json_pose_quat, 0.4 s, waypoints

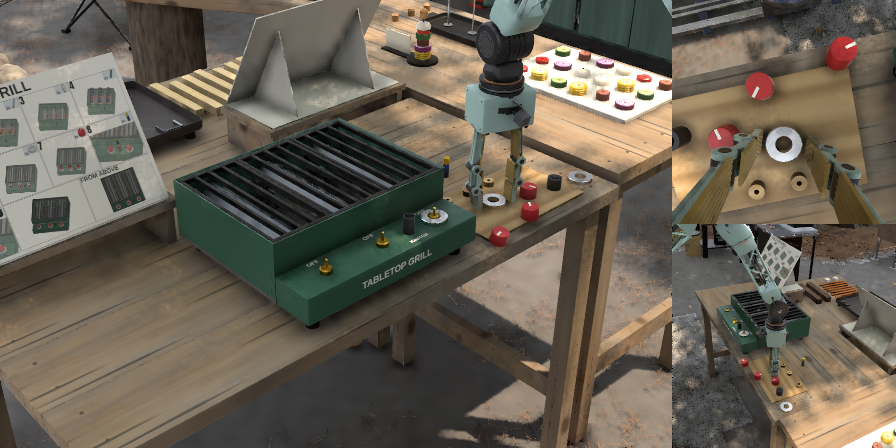R 769 -179 33, 0 0 -100, 34 94 0, 65. Base. Camera -402 1243 1043, 66 -55 -51, -65 -76 -2
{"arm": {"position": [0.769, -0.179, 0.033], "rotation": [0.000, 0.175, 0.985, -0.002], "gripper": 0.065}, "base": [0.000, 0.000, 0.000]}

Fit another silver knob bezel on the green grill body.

{"arm": {"rotation": [-0.003, 0.175, 0.985, 0.000], "gripper": 0.042}}
